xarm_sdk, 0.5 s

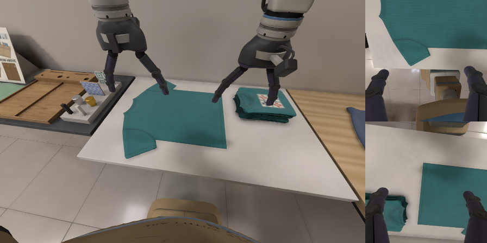R 387 -135 230, 0 0 -100, 0 100 0, 126, tips 0 -74 146, 0 74 147. L 383 150 252, 0 0 -100, 0 -100 0, 126, tips 0 75 146, 0 -74 147. Base. Head 5 49. Camera 113 8 445, 65 5 -76, 8 -100 0
right.set_servo_cartesian([387.4, -135.0, 229.9, -179.9, -0.2, -180.0])
right.set_gripper_position(850)
right.move_thumb(0.0, -74.4, 146.1)
right.move_index(0.0, 73.6, 146.7)
left.set_servo_cartesian([382.7, 150.4, 251.8, -180.0, 0.2, 0.0])
left.set_gripper_position(850)
left.move_thumb(0.0, 74.6, 146.0)
left.move_index(0.0, -74.0, 146.6)
base.move(0.0, 0.0, 0.0)
head.move(4.7, 49.4)

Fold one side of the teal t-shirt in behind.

right.set_servo_cartesian([385.3, -136.4, 230.7, -179.9, -0.1, -180.0])
left.set_servo_cartesian([380.1, 149.4, 253.1, -180.0, 0.0, 0.0])
base.move(23.6, 15.6, -4.3)
